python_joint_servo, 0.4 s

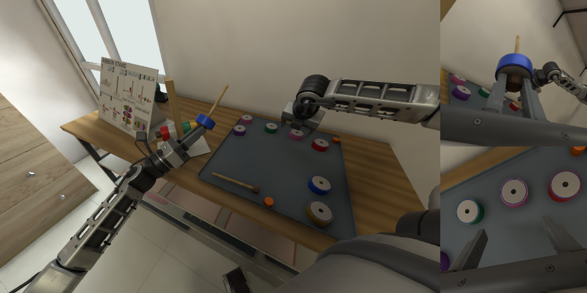R joints 108 82 -113 112 -120 81 93, 430 -477 93, 30 -41 -86, -86 -51 -6, 84. L joints 32 13 -48 89 -37 27 -79, 471 -116 160, 26 -90 35, -91 -12 39, 22. Torso joints 336. Base. Head -23 42. Camera 117 -32 416, 69 -29 -67, -39 -92 0
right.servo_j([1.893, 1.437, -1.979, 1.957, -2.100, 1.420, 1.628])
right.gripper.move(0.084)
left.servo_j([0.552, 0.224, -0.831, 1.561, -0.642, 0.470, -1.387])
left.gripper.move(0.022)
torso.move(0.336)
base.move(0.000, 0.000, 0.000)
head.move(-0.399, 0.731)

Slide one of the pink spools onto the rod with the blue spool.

right.servo_j([1.772, 1.349, -2.025, 1.754, -2.295, 1.307, 1.664])
left.servo_j([0.551, 0.223, -0.830, 1.560, -0.642, 0.471, -1.387])
left.gripper.move(0.000)
